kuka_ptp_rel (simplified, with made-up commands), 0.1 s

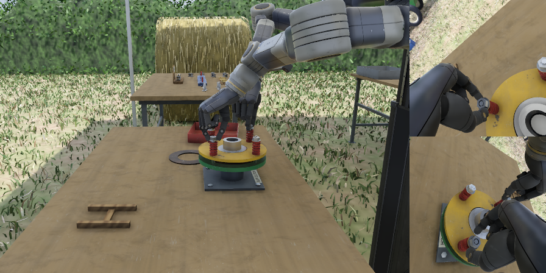R joints 44 96 -113 117 75 -31 15, 381 -55 155, 0 -1 -100, 43 90 -1, 15, tips 15 26 124, 15 68 126, 7 45 71, -10 40 65, -21 39 58. L joints 29 86 -104 103 45 -71 85, 502 64 155, 0 0 -100, -100 3 0, 5, tips 15 -32 124, 16 -61 126, 6 -44 70, -10 -41 62, -21 -40 56. Torso joints 641. Base. Camera 552 992 424, -3 -96 -28, -100 3 -1

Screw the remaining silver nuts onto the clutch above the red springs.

R: PTP_REL {A1 0.00, A2 -1.33, A3 1.24, A4 -2.50, A5 9.62, A6 -2.44, A7 -14.55}
R: GRIP(15.5)
L: PTP_REL {A1 1.77, A2 0.88, A3 -0.75, A4 0.11, A5 1.49, A6 5.01, A7 -5.82}
L: GRIP(0.0)
